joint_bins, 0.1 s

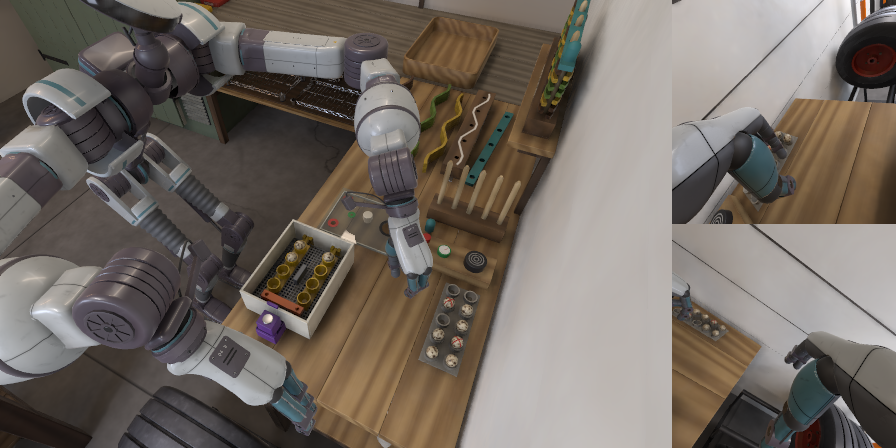R joints 134 74 -83 100 -100 74 -154, 751 -484 285, -1 -1 -100, 100 0 -1, 119, tips 21 -14 152, 30 130 154, 6 130 155. L joints 122 20 -88 84 71 -60 33, 853 -129 128, -1 0 -100, -81 59 1, 18, tips 21 -31 153, 23 -85 155, 9 -54 93. Torso joints 353. Base. Camera 930 -586 880, -29 56 -78, 90 44 -2

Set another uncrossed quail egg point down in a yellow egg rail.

128 128 128 128 128 128 128 255 128 128 128 128 128 128 128 128 128 127 122 129 111 131 131 119 39 128 128 128 128 128 128 128 128 128 128 128 128 128
